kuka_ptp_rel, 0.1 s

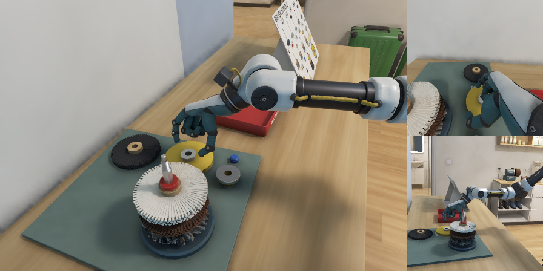R joints 14 40 78 43 -46 43, 552 -496 871, 36 42 -83, 76 -65 0, 42, tips 15 8 117, 15 86 118, 6 44 74, -10 40 66, -22 39 59. Torso joints 379. Base. Camera 484 -57 1250, 6 -78 -62, -100 -2 -6

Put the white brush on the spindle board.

PTP_REL {A1 -1.13, A2 -0.49, A3 4.28, A4 -2.74, A5 -2.24, A6 3.54}
GRIP(41.9)
